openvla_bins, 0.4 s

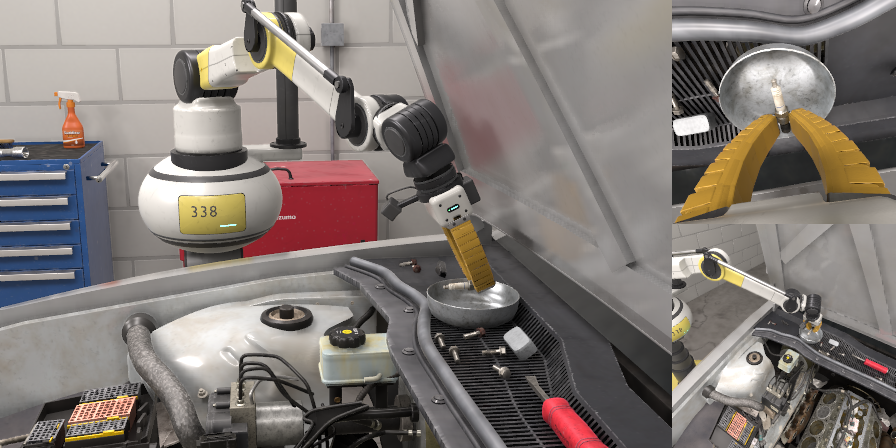R 223 90 1194, 42 86 27, -11 -25 96, 13. Camera 440, 0 -97 -25

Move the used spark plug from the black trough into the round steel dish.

132 150 133 126 128 128 24
